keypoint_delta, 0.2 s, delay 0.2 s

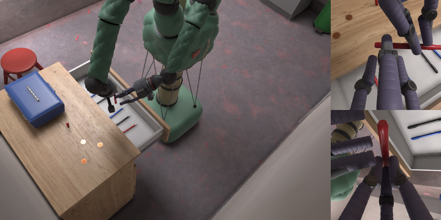R -130 1021 733, 17 85 50, -63 48 -60, 11. L -94 1021 693, -84 50 -20, -44 -41 80, 32. Camera 1931, 9 84 53, 99 -11 0

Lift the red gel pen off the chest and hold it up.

R500500500493505493506495506 L483509501500500500500499499
